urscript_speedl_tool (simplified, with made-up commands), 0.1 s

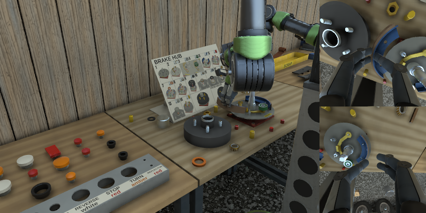R 438 420 1228, 12 98 12, 61 -17 78, 18, tips 0 -18 145, 12 17 147, -12 17 146. L 265 511 1092, -18 98 -5, 64 16 75, 0, tips 0 8 144, 12 -8 147, -12 -8 146. Base. Camera 618, -2 43 90, 100 5 0

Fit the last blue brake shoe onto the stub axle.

right: speedl(in_tool([0.000, 0.000, 0.000, 0.00, 0.00, 0.00]), a=5)
right: rq_move(219)
right: set_thumb([0.000, 0.000, 0.000])
right: set_index([0.000, 0.000, 0.000])
right: set_middle([0.000, 0.000, 0.000])
left: speedl(in_tool([-0.027, 0.094, 0.002, -0.15, -0.17, 0.35]), a=5)
left: rq_move(255)
left: set_thumb([0.000, 0.000, 0.000])
left: set_index([0.000, 0.000, 0.000])
left: set_middle([0.000, 0.000, 0.000])
set_base([0.000, 0.000, 0.00])
